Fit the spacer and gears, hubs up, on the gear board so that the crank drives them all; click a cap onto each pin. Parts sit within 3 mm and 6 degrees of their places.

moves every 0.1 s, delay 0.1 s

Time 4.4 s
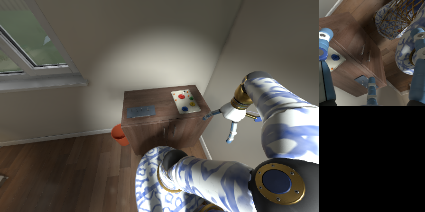C548 R577613320501600500414501449142t500418647i571541647m429541647e539538248

hold
B503498495
B510492483
B519484467
B528477452
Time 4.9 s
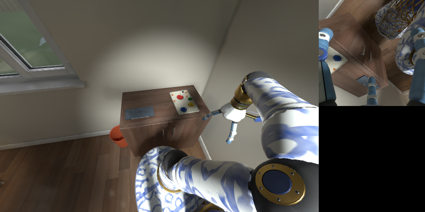C548 R577612320501600500414501449142t500418647i571541647m429541647e539538248

B534471440
B538467432
B539466430
B539467431
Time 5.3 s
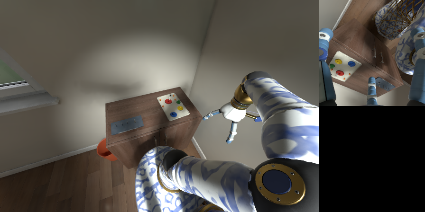C548 R577613320501600500414501449142t500418647i571541647m429541647e539538246

B536470437
B530474447
B522481462
B513490479
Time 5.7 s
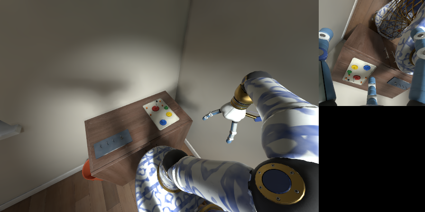C548 R577613320501600500414501449142t500418647i571541647m429541647e539538246

hold
hold
hold
hold
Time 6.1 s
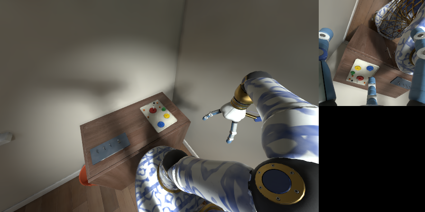C548 R577613320501600500414501449142t500418647i571541647m429541647e539538248

hold
hold
hold
R492504509500505500500t500503500i498499500m502499500
R483509518500510500500t500508500i493496500m507496500
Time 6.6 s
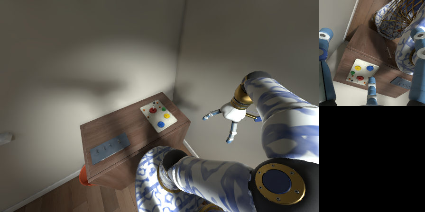C548 R577613320501600500414501449142t500418647i571541647m429541647e539538248

R475513528500512500500t500512500i490494500m510494500
R470516533500512500500t500510500i491495500m509495500
R468517534500512500500t500508500i491495500m509495500
R468517535501512500500t500506500i491495500m509495500
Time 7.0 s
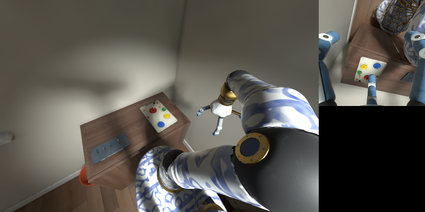C548 R568618330501600500407501463124t500430647i561535647m439535647e535534259

R468517535501512500500t500505500i491495500m509495500
R468517535501512501500t500506500i491495500m509495500
R467517536501512501500t500507500i491495500m509495500
R468517536501512500500t500508500i491494500m509494500
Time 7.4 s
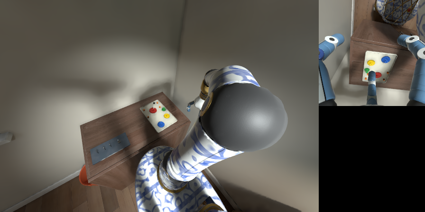C548 R554625345501600499402501480103t500438647i550529647m450529647e526530275

R468518535501512500500t500508500i490494500m510494500
R468518535501512500500t500508500i490494500m510494500
R468518536501512501500t500508500i490494500m510494500
R468518536501512501500t500508500i489494500m511494500
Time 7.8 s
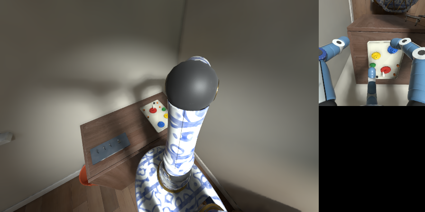C548 R541633359501600499400501497078t500448647i539522647m461522647e513532293

R468518535501512501500t500511500i489494500m511494500
R468518535501512500500t500512499i489494499m511494499
R468518535501512500500t500513499i489494499m511494499
R468519535501511500500t500513500i495497500m505497500e475521529
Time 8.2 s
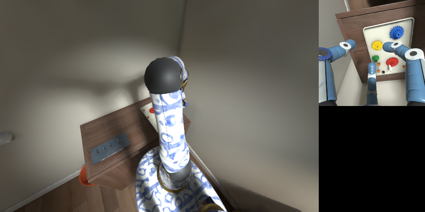C548 R527641374501600499401501515050t500461647i526515647m474515647e501538308

R468519535501511501500t500512500i496497500m504497500e476523528
R468519536502512501500t500505500i499499500m501499500e478524527
R469519536502512501500t500505498i489494496m511494496e480525526
R469519535501512501500t500502500i499499500m501499500
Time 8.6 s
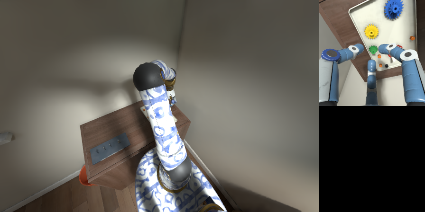C548 R514649389501600499405501531031t500475647i520511647m480511647e491548321

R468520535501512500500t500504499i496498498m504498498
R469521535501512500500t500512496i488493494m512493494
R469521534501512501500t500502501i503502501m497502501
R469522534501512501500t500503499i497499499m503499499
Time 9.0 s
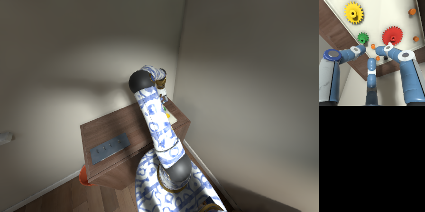C548 R501658403501600499412501547015t500481645i512507644m488507644e484560332

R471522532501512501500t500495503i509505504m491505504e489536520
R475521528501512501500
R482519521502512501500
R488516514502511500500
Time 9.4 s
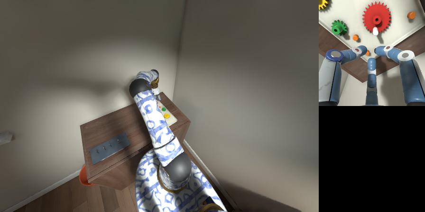C548 R489667416500600498422501562022t500480646i516509646m484509646e480576341

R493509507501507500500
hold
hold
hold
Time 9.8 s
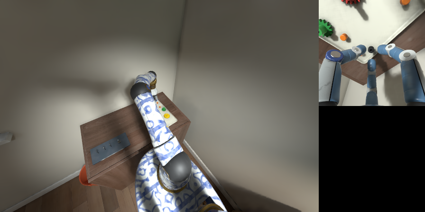C548 R485671419500600499429501570026t500479647i518510647m482510647e479581343

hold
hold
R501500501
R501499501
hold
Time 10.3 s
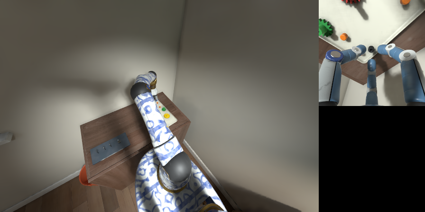C548 R486671420500600500429500570026t500479647i518510647m482510647e479581343

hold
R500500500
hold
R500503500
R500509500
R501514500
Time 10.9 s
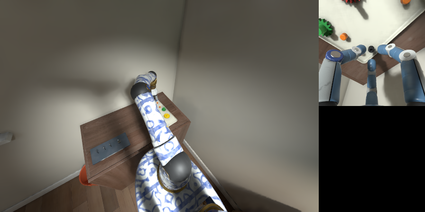C548 R486672420500600500429500570026t500479647i518510647m482510647e479581344

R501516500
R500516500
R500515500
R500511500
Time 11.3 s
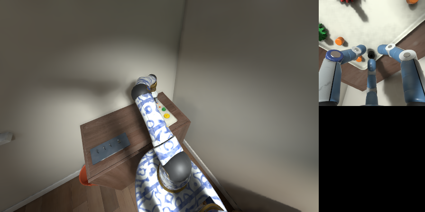C548 R486679420500600500429500570026t500479647i518510647m482510647e479584345

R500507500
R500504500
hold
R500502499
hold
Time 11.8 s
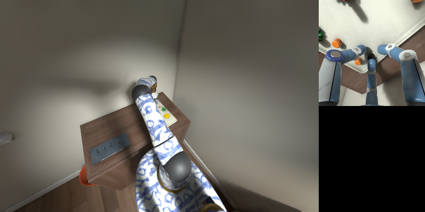C548 R486681420500600500429500570025t500479647i518510647m483510646e479586346

Rm499501501
R500502498
R501502495
R501502493m498500502
R501501492
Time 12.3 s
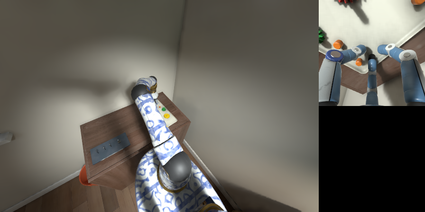C548 R486681419500600501429500570026t500479647i518510647m483511646e479585345

R500500493
R500497496
R500495501499502500500
R502494507500507500500m500499500
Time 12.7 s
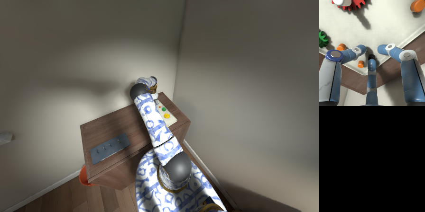C548 R486680417500600500429500570027t500479647i518510647m481511648e478583344

R503495511500511500500m501499499
R503496512500512500500m501500499
R503497510500509500500m501500499e502510505
R501498505500505500500
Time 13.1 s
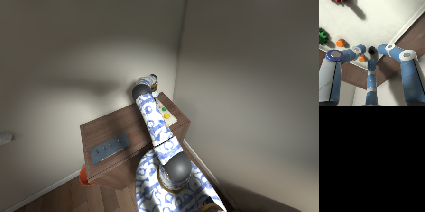C548 R487678421500600500440500580026t500479647i518510647m482510647e479585346

hold
hold
hold
R501505500
R501510501
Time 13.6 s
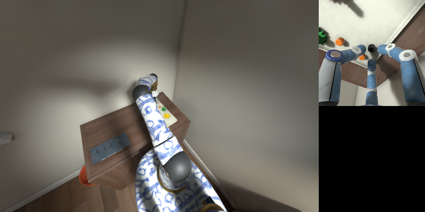C548 R487678422500600500442500581026t500479647i518510647m482510647e479587346

R501512501
R500509500
R500507500
R500505500
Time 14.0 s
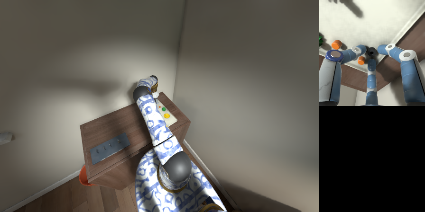C548 R488682422500600500442500581026t500479647i518510647m482510647e480589347

R500503500
Rt500503500i498499500m502499500
Rt500505500i496498500m504498500
Rt500505500
Rt500504500i496498500m504497500
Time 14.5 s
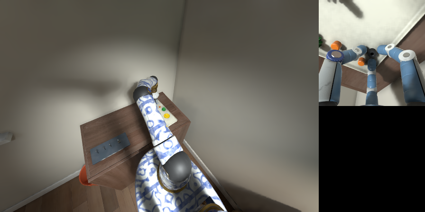C548 R488683422500600500442500581022t500481647i517510647m483510647e480589348

Rt500503499i497498499m503498499
Rt500506498i493496497m507496497
hold
Rt500505498
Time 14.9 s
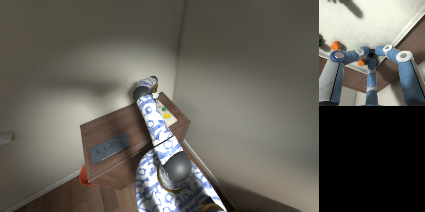C548 R488683422500600500442500581015t500485646i514508646m487508646e480590348

hold
hold
R499492500
R498483498
R493475489
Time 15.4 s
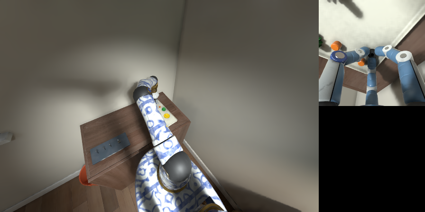C548 R488682422500600500442500581013t500486646i513508646m487507646e480589347

R486472479
R479474470500501500500e479470472
R474478463
R470484457500501499500
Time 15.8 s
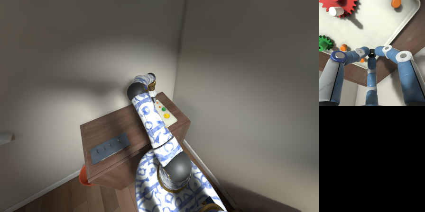C548 R482672415500600501442499582013t500486646i513508646m487507646e474578339

R469488456499501499500
R468491456499501499500
R469493456499501499500e483482462
R469494455499501499500e484484462
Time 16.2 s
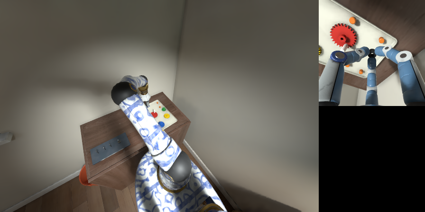C548 R470666397500600501443499582013t500486646i513508646m487507646e466567324

R469496455499501499500e487486463
R469497455499501499500e489487464
R468498455499501500500e491489464
R468499456499501500500
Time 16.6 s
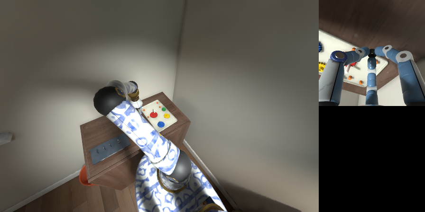C548 R457665378502600501444500583013t500486646i513508646m487507646e460560308

R469500456499501499500
R470501456499501499500
R469501456500501500500
R469502456500501500500e494498467
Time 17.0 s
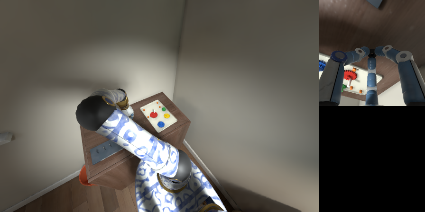C548 R443664359502600501446500584013t500486646i513508646m487507646e458556293

R469502456499501499500e493501467
R469503456499501499500e495502469
R470504457500501500500e496503471
R472505459500501500500
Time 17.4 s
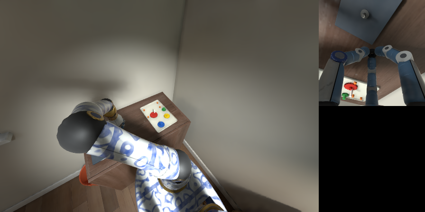C548 R430665341503600501447501585013t500486646i513508646m487507646e456556279

R474506463
R479506471499501500500
R485506479
R492504489500501500500
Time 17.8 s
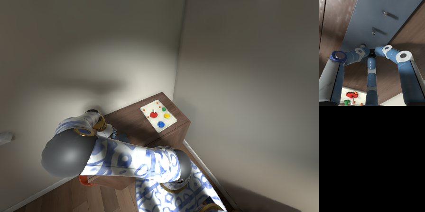C548 R419668325504600501448501586013t500486646i513508646m487507646e454558270

hold
hold
hold
R498503494500500501500
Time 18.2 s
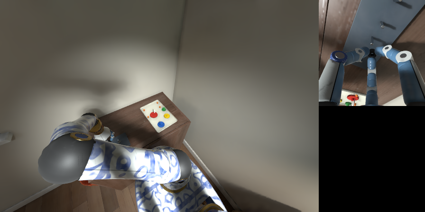C548 R417669323504600501449501586013t500486646i513508646m487507646e453559268

R496506489500500502500
R497507492
R499506498
R500506501
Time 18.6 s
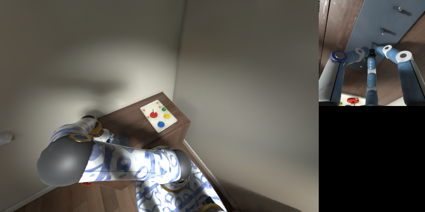C548 R416671320502600501449500586013t500486646i513508646m487507646e453559267

R500506500
R500504500
hold
hold
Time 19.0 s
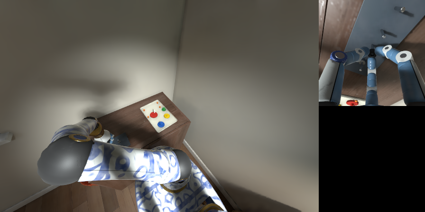C548 R416673320502600501449500586013t500486646i513508646m487507646e452560267

hold
R500506500
R500513501e494508499
R500515501
R500513500
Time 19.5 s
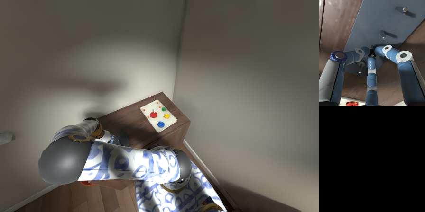C548 R416676320502600501449500586013t500486646i513508646m487507646e451562268

R501511500
R500508500
R500504500
hold
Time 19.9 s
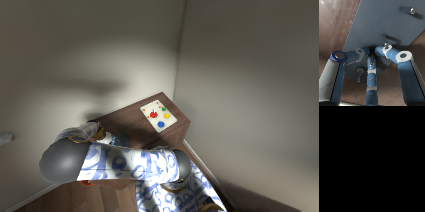C548 R416681320502600501449500586013t500486646i513507646m487507646e449564268

hold
Rt500502499i497499499m503499499
R500500500t500499500i499500500m501500500
Ri501500500m499500500
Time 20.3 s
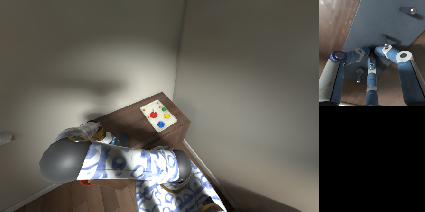C548 R416681320502600501449500586013t500486646i513508646m487507646e449564269

Rt500498500i502501500m499501500
Rt500498500i502501500m498501500
Rt500497500i503502500m498502500
Rm497502500
R501499500t500498500i503502500m498501500
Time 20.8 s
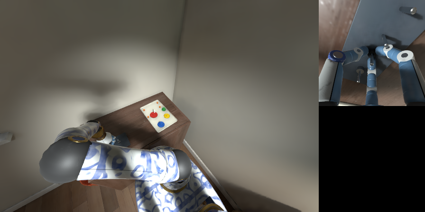C548 R416681320502600501449500586018t500483646i515509646m485508646e449564268

R501491500t500498500
R500482501t500497500i502501500m499501500
R502473501m498501500
R507469504i501500501
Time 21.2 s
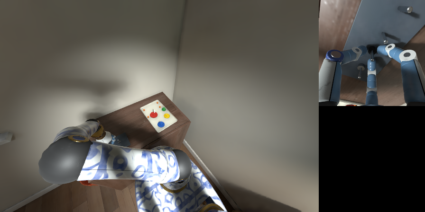C548 R416677320502600501449500586023t500481646i518510646m483510646e451562268

R523479511500500500500t500499501e515482503
R539493521e513485512
R548502526500500500500e511487519
R550503526e511488522
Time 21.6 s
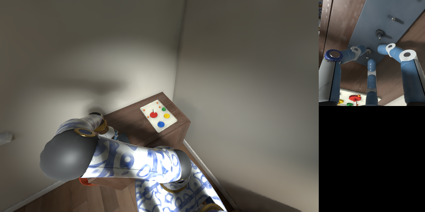C548 R425669325501600501449499586027t500479647i519510647m482510646e457555270

R550503526500500500500e511489524
R549503526e511491526
R549503526e511493527
R549503525e511495528
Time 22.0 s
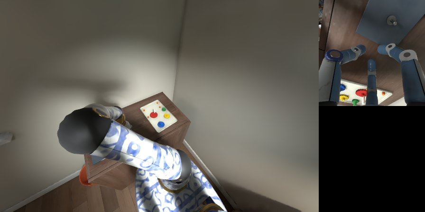C548 R446670336500600501449499586027t500479647i519510647m482510646e462550280

R549503526e512496529
R549503526500500500500e512498530
R549503526
R550503526
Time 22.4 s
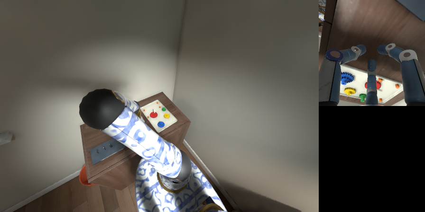C548 R464672345500600501449499586027t500479647i519510647m482510646e468548293

R550503526
R549503526
R546503525e512507530
R542503522500500500500e510508528
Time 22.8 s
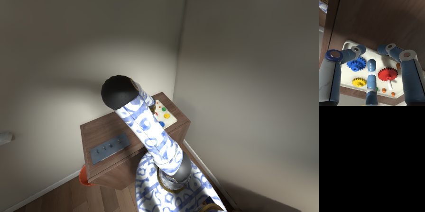C548 R487673358500600501449499586027t500479647i519510647m482510646e475548307

R533502518e510507523
R526501513
R514500507
R505500502
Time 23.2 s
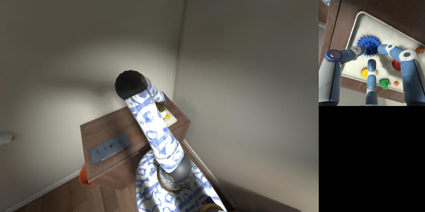C548 R502674365499600500449499586027t500479647i519510647m482510646e479550316

hold
hold
R500500500
hold
R499504499499500500500
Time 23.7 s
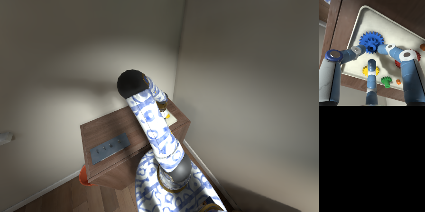C548 R504674366500600501449499586027t500479647i519510647m482510646e480551317

R499509497
R499510498
R500508499t500503500i498499500m501499500
R500506500t500506500i495498500m504498500
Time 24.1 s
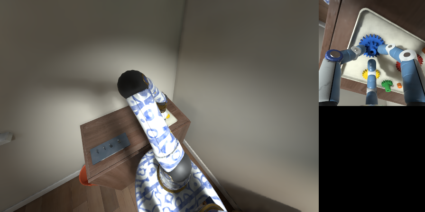C548 R503677365500600500449500586027t500479647i519510647m482510646e479552319

R500504500t500506500i495498500
R500502500t500504500i495498500m504498500
R500501500t500503499i497498499m502499499
Rt500506497i493496496m507496497
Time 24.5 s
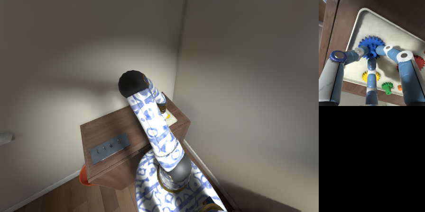C548 R503679365500600500449500586018t500484647i515509647m484509647e479553320

hold
Ri493496496
Rt500506498i494496497m506496497
R500500500t500507497i493496497m508495496
